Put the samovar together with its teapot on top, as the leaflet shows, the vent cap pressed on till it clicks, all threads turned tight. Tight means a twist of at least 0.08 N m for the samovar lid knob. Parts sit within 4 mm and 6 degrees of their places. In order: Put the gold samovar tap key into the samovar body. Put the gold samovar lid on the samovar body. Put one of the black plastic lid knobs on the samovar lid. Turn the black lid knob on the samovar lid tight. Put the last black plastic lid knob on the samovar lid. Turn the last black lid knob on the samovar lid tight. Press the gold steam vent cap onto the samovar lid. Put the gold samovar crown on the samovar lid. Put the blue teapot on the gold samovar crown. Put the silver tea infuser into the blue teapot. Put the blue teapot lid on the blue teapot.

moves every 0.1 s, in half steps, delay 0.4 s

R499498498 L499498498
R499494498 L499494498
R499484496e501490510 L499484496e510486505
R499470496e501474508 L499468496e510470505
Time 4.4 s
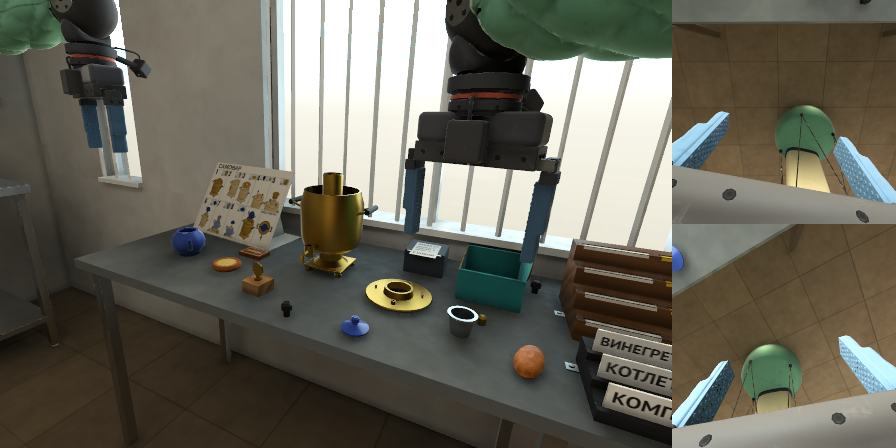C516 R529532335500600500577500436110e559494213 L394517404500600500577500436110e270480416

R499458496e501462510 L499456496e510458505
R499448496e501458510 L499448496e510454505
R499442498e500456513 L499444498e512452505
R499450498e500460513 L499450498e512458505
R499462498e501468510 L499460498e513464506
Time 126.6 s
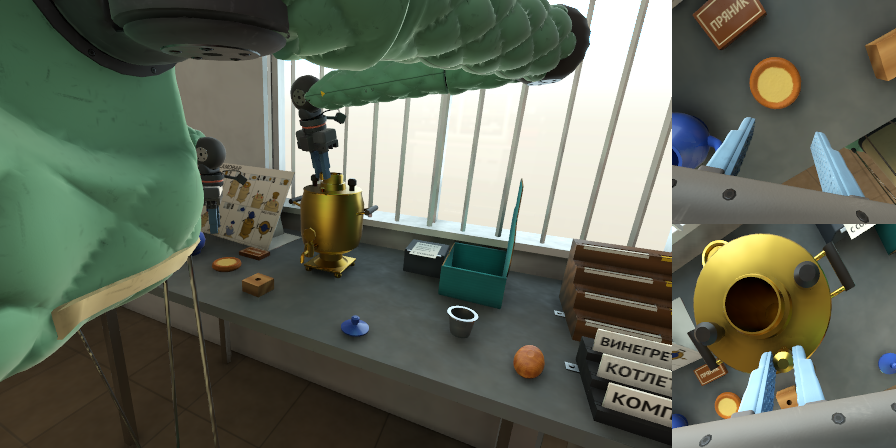C516 R488539485519596519571500430019e579469401 L409579488501600499523499403059e294472497

R501508497
R501508497
R501508497
R501508497
R500508496
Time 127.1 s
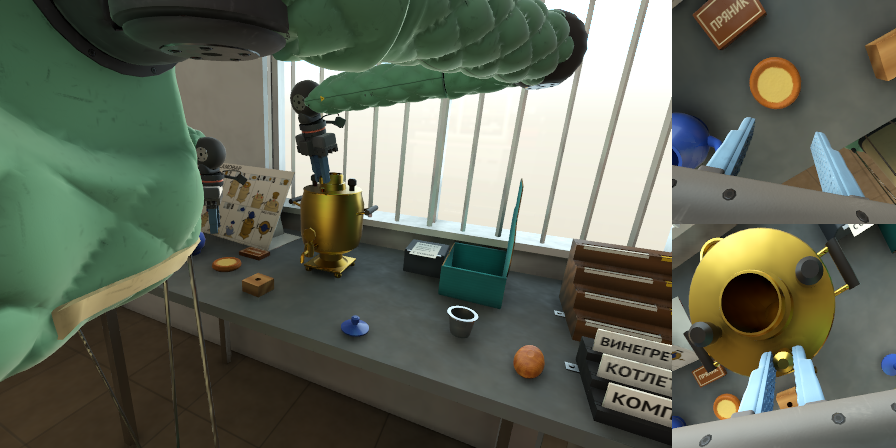C516 R488542485519596519571500430019e578470401 L409579488501600499523499403059e294472497

R500508496
R501508497
R501508497
R501508497
R501506497
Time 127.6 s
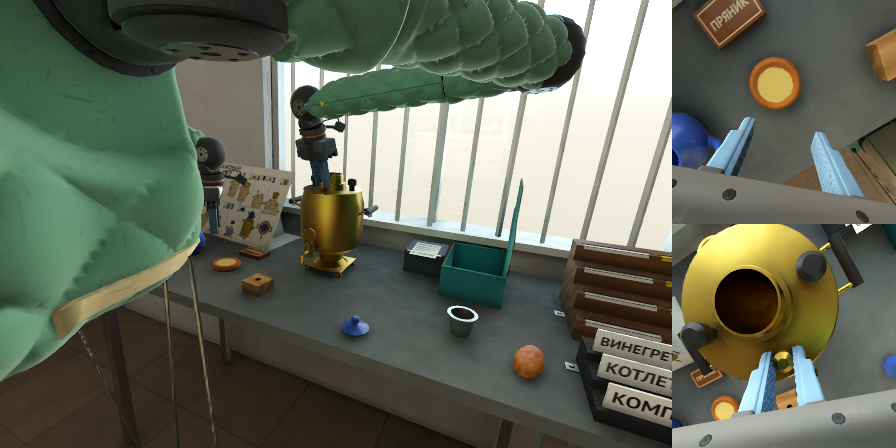C516 R487545485519596519571500430019e578472401 L409579488501600499523499403059e294472497

R501504497
R501506497
R501508497
hold
hold
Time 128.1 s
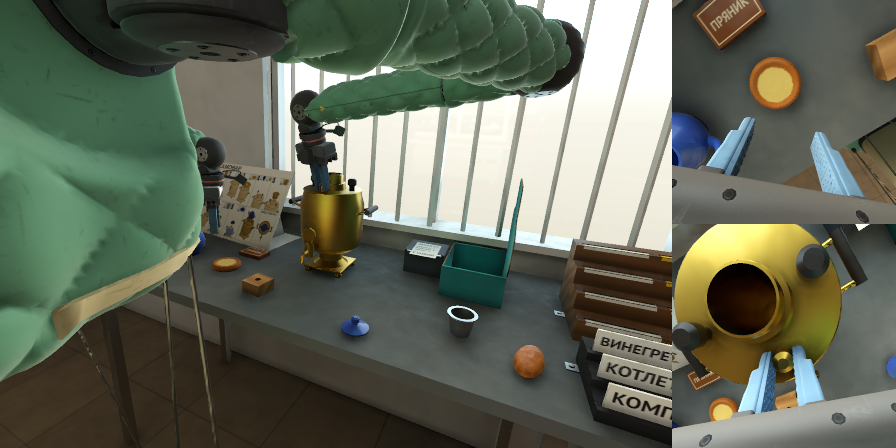C516 R488547485519596519571500430019e578473402 L409579488501600500523499403059e294472497

R501498497500500500500
hold
hold
hold
hold
hold
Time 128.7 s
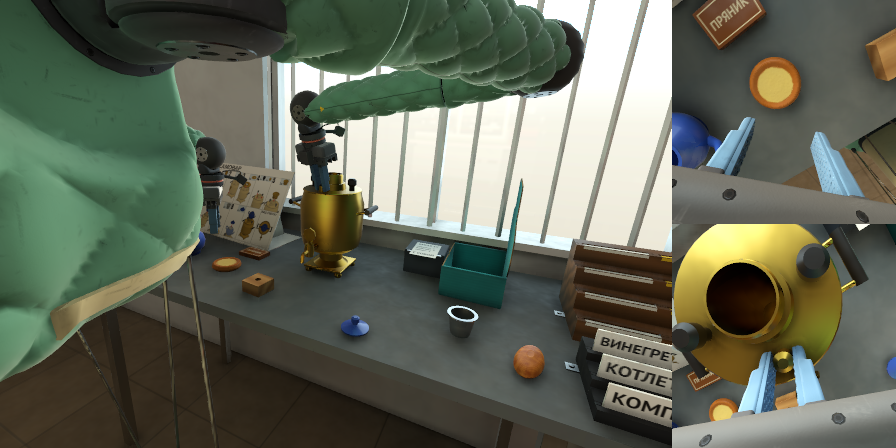C516 R488547485519596519571500430019e578473402 L409580488501600499523499403059e295472498

hold
hold
R500496496500500500515
hold
hold
R501498497
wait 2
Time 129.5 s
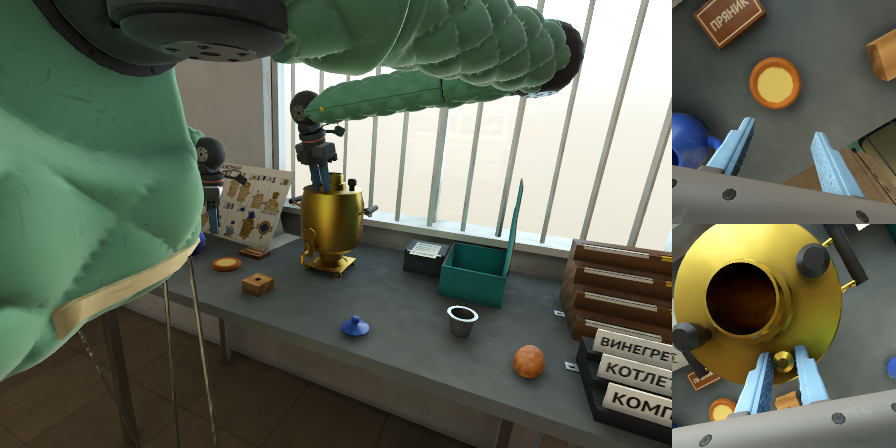C516 R487547485519596519571500430034e578473402 L409579488501600499523499403059e294472497

R501494497 L502496499500500500540
R501484497 L513488509500500500540
R503468496 L526478521500500500540
R512450487 L544464539501500502540
R526440476498504501500 L559456556501500502526e559480529
R553448454497512504500 L574446568502498499500e564472530
R575470431496518504500 L577446569503492496500e570478528
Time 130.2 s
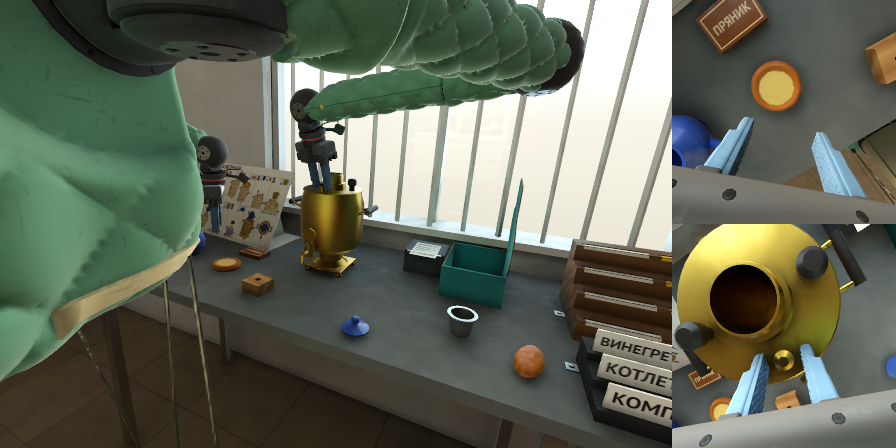C516 R488544485519596519571500430034e578472401 L412577490501600499523499403084e297471499

R587496419496524506500 L580444570503488496500e569484526
R589514418495530507500 L580444572502486495500e568484524
R585534420493532508500 L582446571504484494500e567488522
R579548425493534508500 L582448571504484494500e576490522
R576562429496538509500 L587452571504482494500e585490523
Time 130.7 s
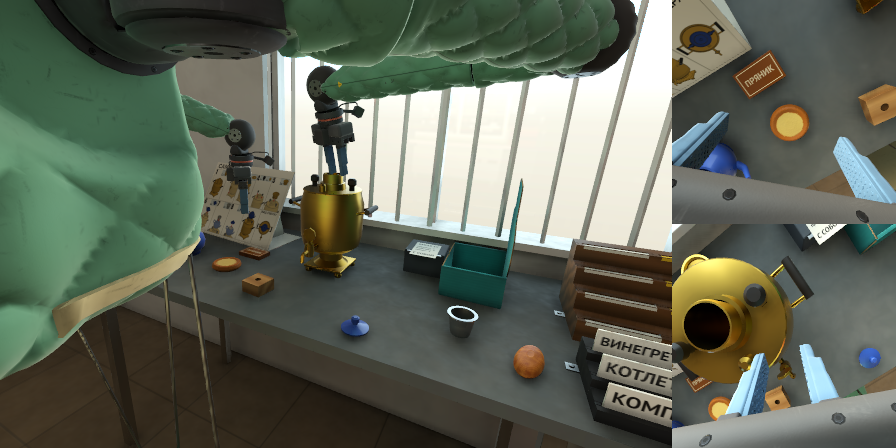C516 R500534474518597515564500423034e586467389 L429566507502600500527500404110e309466504

R571568431496538511500 L590458569504482494500e587496522
R567572433496536511500 L592470564504482494500e595502520
R569574432496538511500 L597478565505482493500e603506518
R570574434498536510500 L601484564506482495500e608514515
R571570436498534510500 L602492561504484496500e611520512
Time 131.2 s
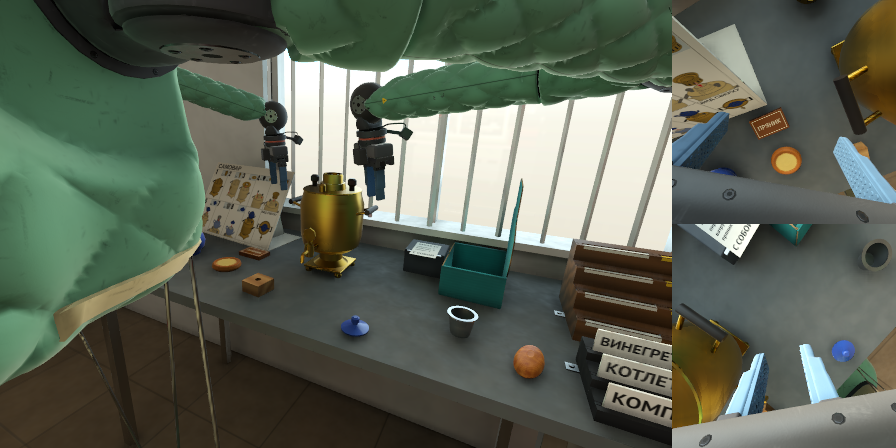C516 R523547453513599505535500406034e598474359 L453552527507600503542500409110e327460509

R569568437500530509500 L594500558504488496500e614524508
R569568437499526507500 L584506552504490496500e602526503
R571568436500520504500 L562510539e585526500
R572566438502514504500 L537512524
R566562440 L514508511502498499500
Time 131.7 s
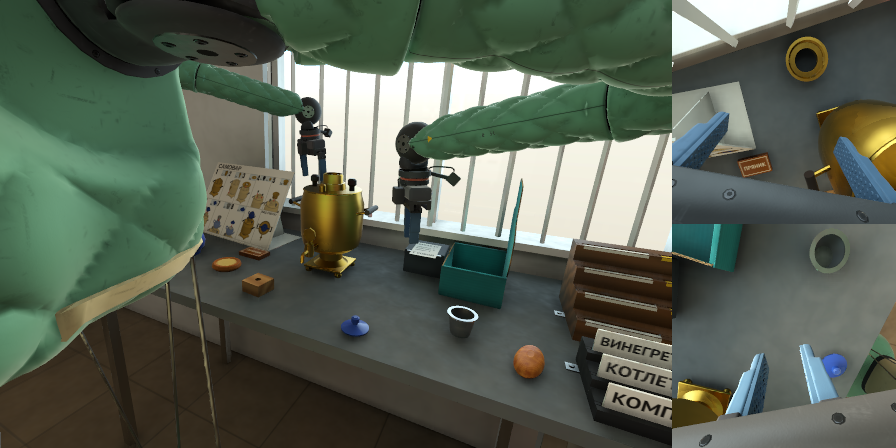C516 R544570433502600500500500400034e602483326 L484548545510599507557500418110e357461513

R560558446500502500500
R541544462
R528532475
R513516489
hold
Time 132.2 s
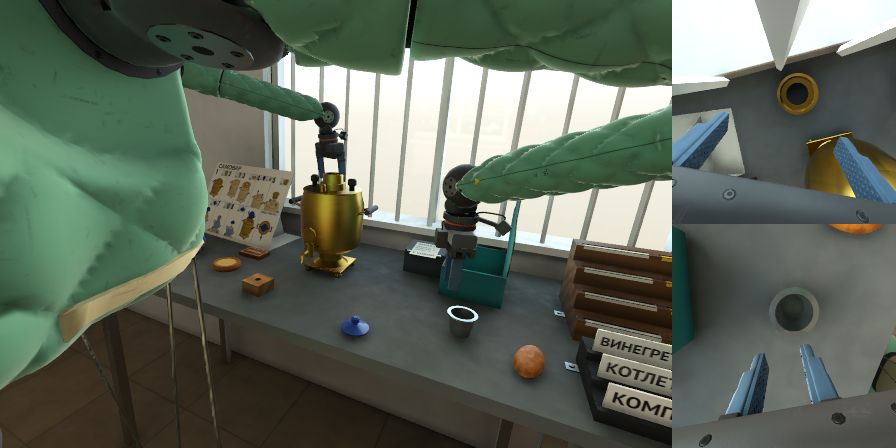C516 R563589417499600500489500401034e601486305 L494551551511599509559501420110e368464513

hold
R497496499
hold
hold
R496496500 L495496498
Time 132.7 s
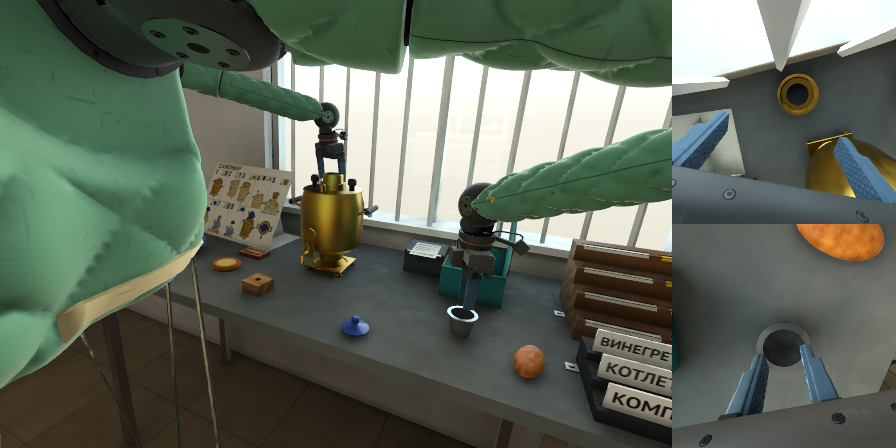C516 R568593413499600500488500401034e600486302 L494551551511599509559501419110e368464513

R494496501 L493496499
hold
hold
hold
L499514498499502498500
L502532499499504498500
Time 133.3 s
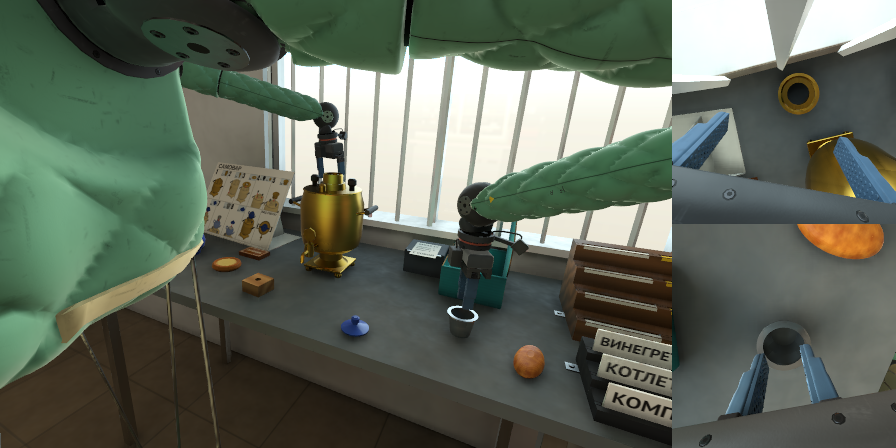C516 R567593414499600500488500401034e600486302 L493551551511599509559501420110e368464513

L504548498499506498500
L506554499501506497500e536540500
Re503496519 L507560496500508500500
L509554496500508500500
L509552496501508497500
L505552497501508497500
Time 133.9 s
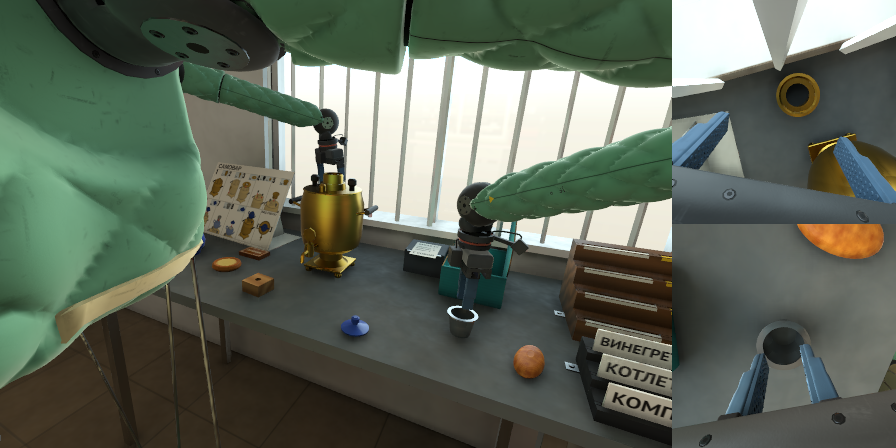C516 R567593413499600500488500401034e600486302 L494557551512599508557500418110e369469513

L507548496501508497500
L510546497501508497500
L513546494500508500500
L513544494502508499500e538536492
L513540494502506499500e536534491
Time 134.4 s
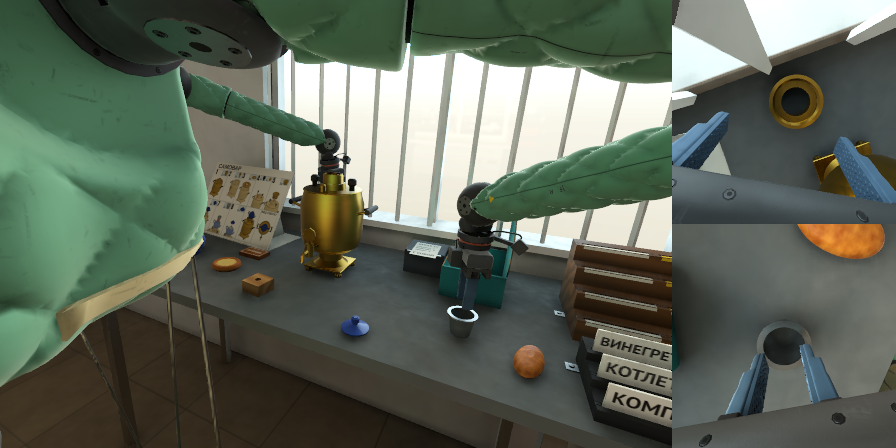C516 R567593414499600500488500401034e600485303 L497573551514599507551499414110e373477513

L511536495501506497500e534538492
L511534495501506497500e536536491
L507528496502506499500
L503516496
hold
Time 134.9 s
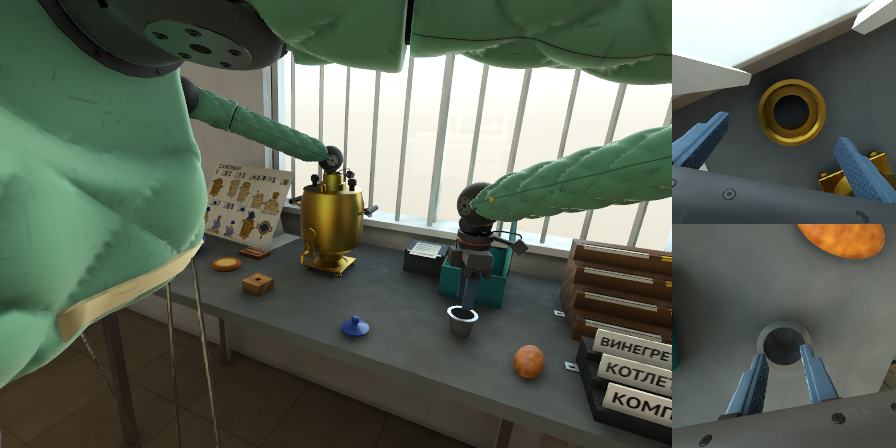C516 R567593414499600500489500401034e600486303 L501588550515599507544499410110e379487511

hold
hold
hold
hold
hold
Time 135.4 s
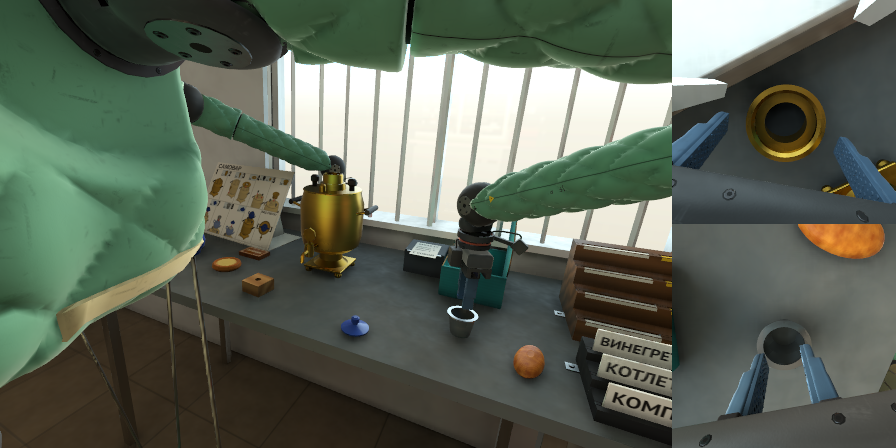C516 R567593414499600500489500401034e600485303 L503593549516598507541499409110e381490511

L500496500
hold
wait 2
L487492500498496501500
L477488503496492502500
L478488504496492502500
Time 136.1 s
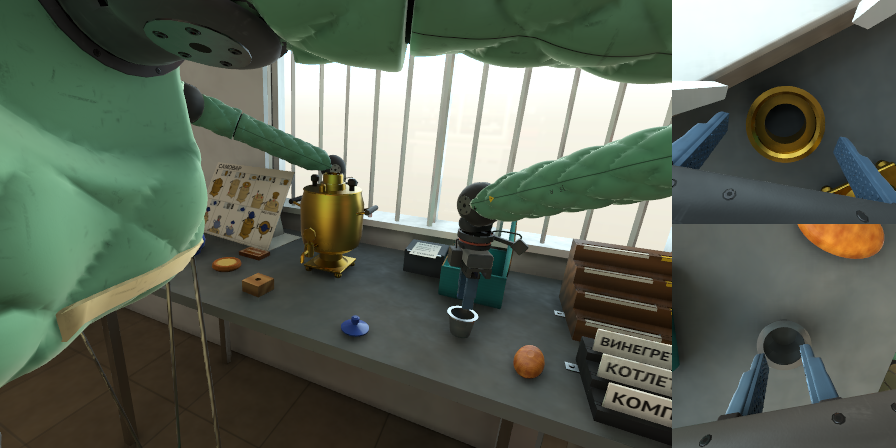C516 R567593414499600500488500401034e600485303 L503593549516598507541499409110e381490511

L487492500497496504500
L503502496501502502500
L515514495502506499500
L515522495502506499500
L513522494504504498500
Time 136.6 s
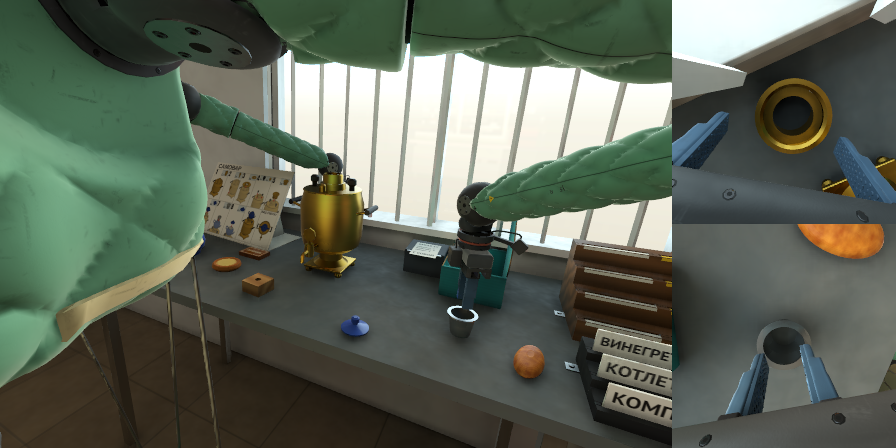C516 R567593414499600500488500401034e600485303 L500592550514599505545498411110e379489511

L508524494504504498500
L503528496e533526490
L499526498
L499520498
L499512498
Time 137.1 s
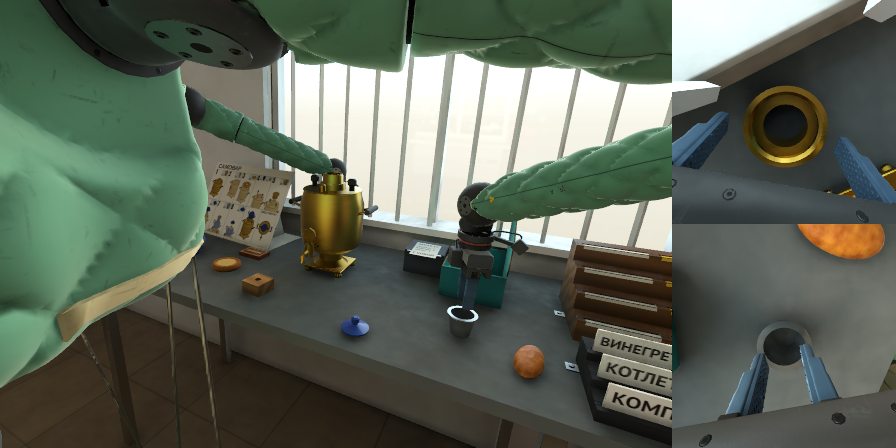C516 R567593414499600500488500401034e600485303 L504598549515599507541500409110e383493510

hold
hold
hold
L496498497500500500475
hold
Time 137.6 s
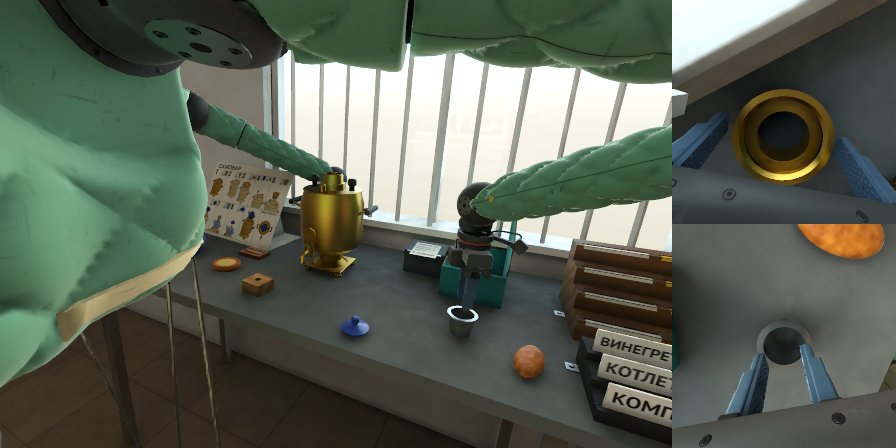C516 R567593414499600500489500401034e600485303 L504603549515599507541500409110e385495509

hold
L497496499
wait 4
L497480499
L496464500
L489454501498498501500
L481450503498496501500
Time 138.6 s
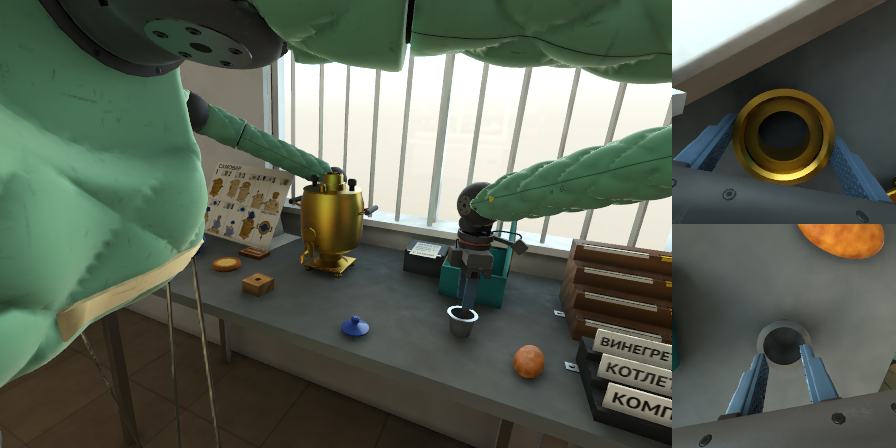C516 R567593414499600500488500401034e600485303 L504603549515599507541500409093e385495509

L474454506496492500500e493486504
L471466505496490500500e495490503
L494486501500498500500e512506496
L520502495505508497500e537518493
L517496494e533512495
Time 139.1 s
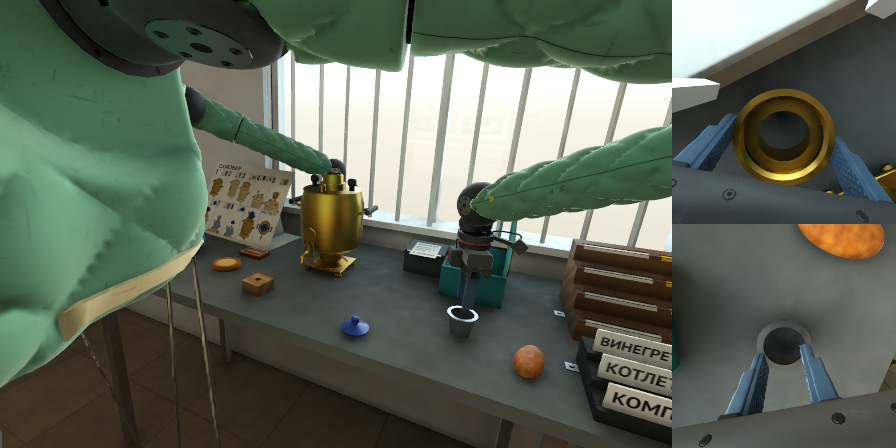C516 R567593414499600500489500401034e600485303 L502594549514599506543499410093e380489511

L496470500502500499500
L483454502500494500500
L479448504498492501500
L480446505498492501500
L483448502498492501500e503478501
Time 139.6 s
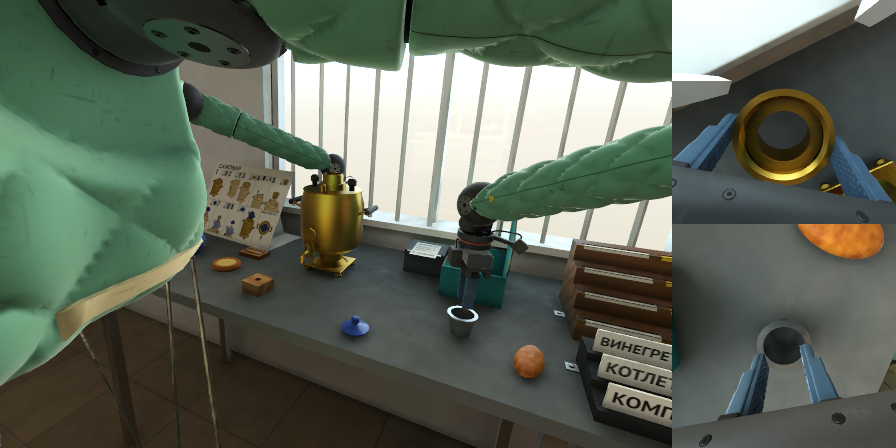C516 R567594414499600500489500401034e600486303 L502591550515599507543500409093e380487511

L485448501500492500500
L487446502500492500500
L487446500498492501500
L487446502501494502500
L487444502501494502500
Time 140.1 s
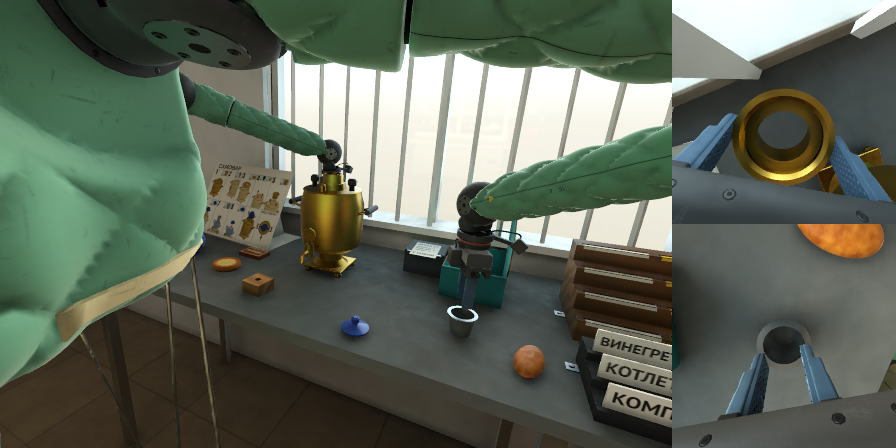C516 R567593414499600500488500401034e600485303 L498579550514599507548499413093e375481512

Re502504517 L488446499500494500500e506478499
L488446499500494500500
L488444499501494502500
L490444498501494502500
L492440497500494500500
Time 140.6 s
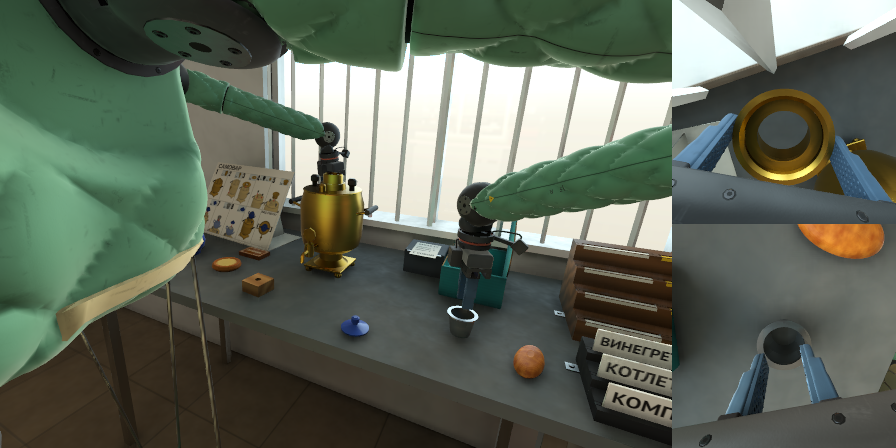C516 R567593414499600500488500401034e600485303 L495564551513599508555500416093e370471513

L494426487500490500500e505470497
L496412469500486500500e507456496
L500406442500476500500e504448494
L500410420499468498500e504452494
L500418406501464497500e505454493
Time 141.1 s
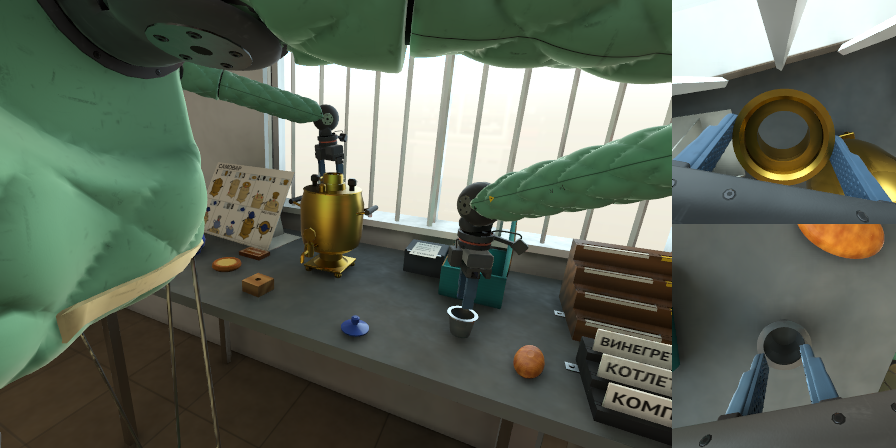C516 R567593414499600500488500401034e600485303 L494551551512599509559501419093e367465513

L499430400500462500500e513454491
L503454394500466500500e521464492
L504476386499470498500e528474493
L504492386499482498500e531486496
R497496499 L502500396500492500500e532496497
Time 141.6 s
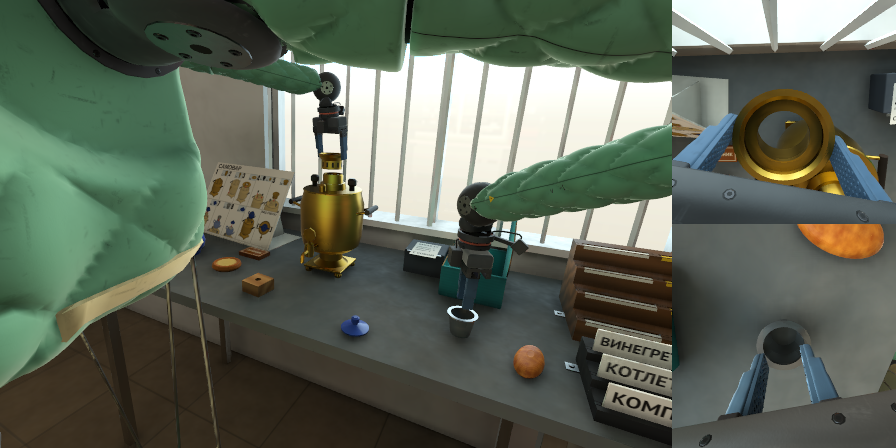C516 R567593413499600500488500401034e600485303 L494526532510599513579500439093e364446511

L500510424e533504499
L499514449
L500508478
L498502492
hold
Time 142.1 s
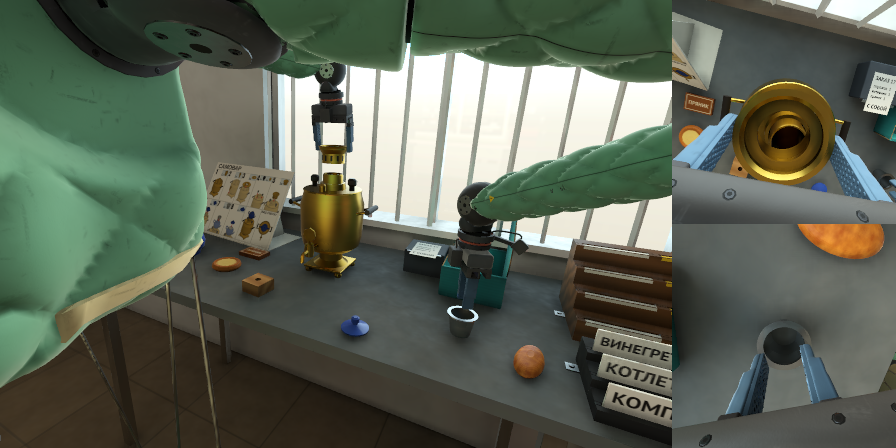C516 R567593414499600500488500401034e600485303 L495522506508599515589500455093e366440509

hold
hold
L496500497
L496506497
L496508497
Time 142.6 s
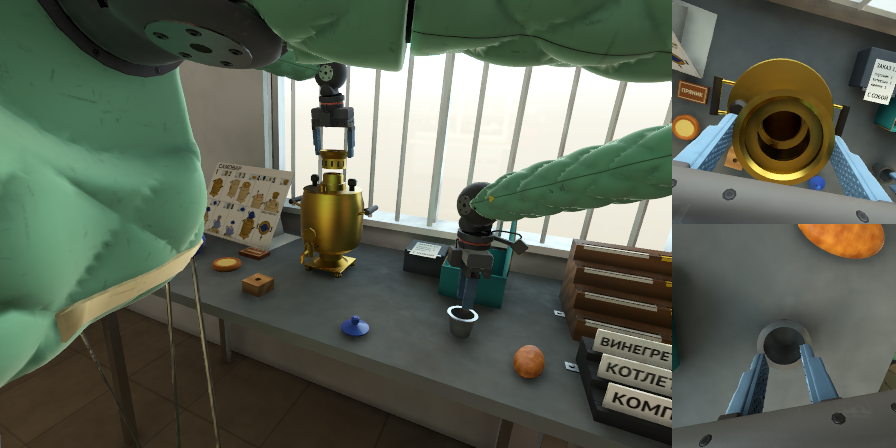C516 R567593414499600500489500401034e600485303 L495525499507599515589500455093e368440509

L496508497
L495508498
L495508498
L496506497
L496508497
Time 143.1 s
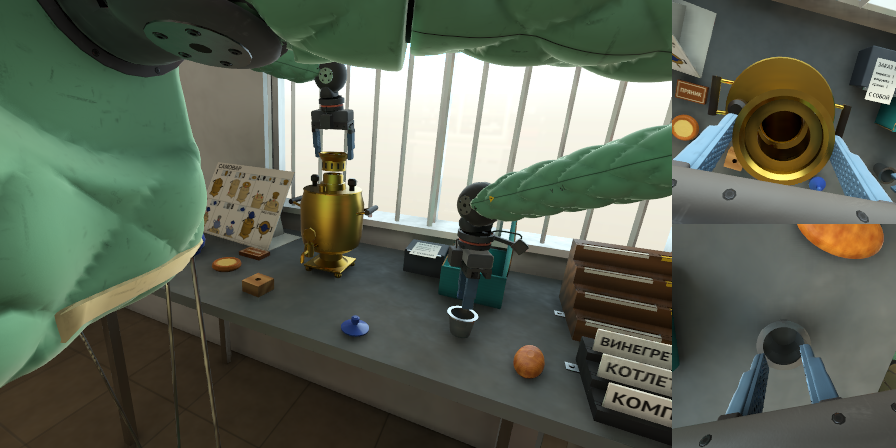C516 R567593413499600500488500401034e600485303 L495526499508599515589500455093e369441509

L497508499
L497508499
L497508499
L496508497
L496508497
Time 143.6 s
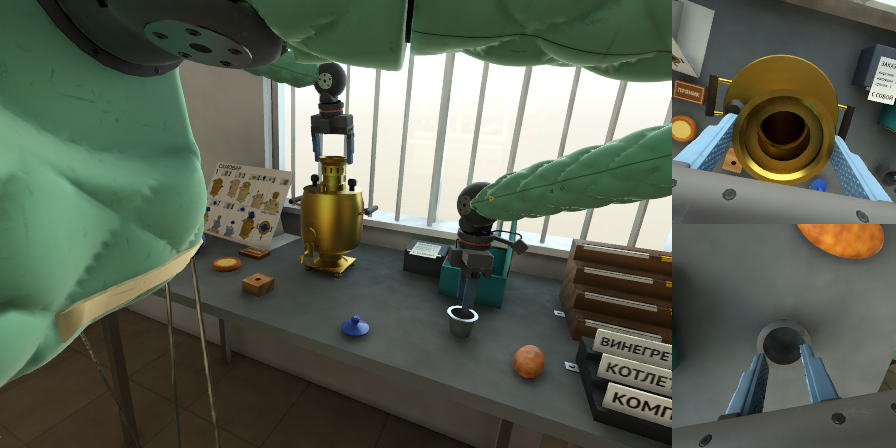C516 R567593413499600500489500401034e600485303 L495530498508599515589500455093e369443510

L497506499
L496506500e513508500
L497506499e512508501
L497504499e514514502
L497504499e514512502
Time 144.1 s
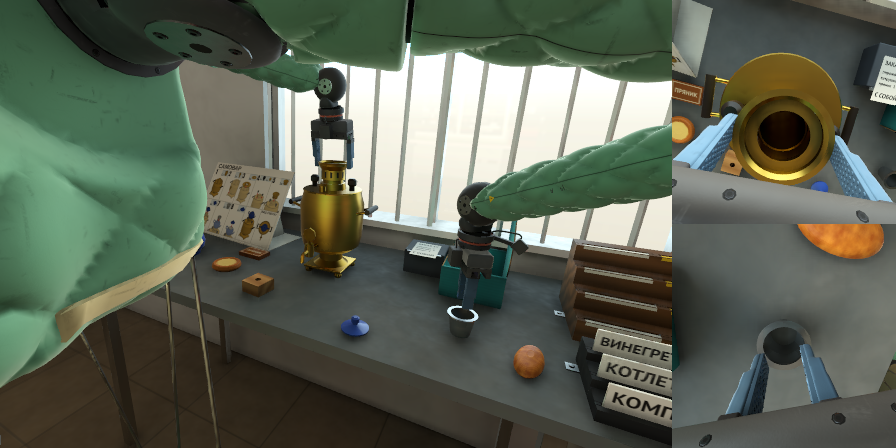C516 R567593413499600500488500401034e600485303 L495533498507599515589500455093e369445510

hold
L496498497
L496498497
hold
hold
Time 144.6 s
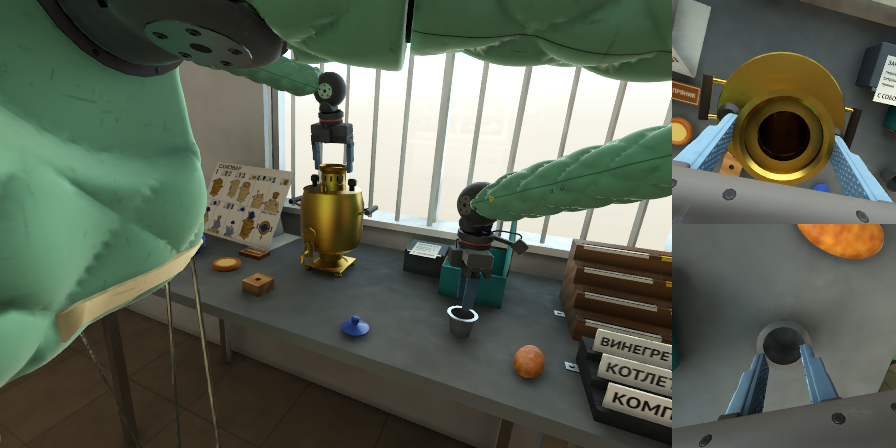C516 R567593413499600500488500401034e600485303 L495535499507599515589500455093e370446510

L497498499500500500515
hold
hold
hold
hold
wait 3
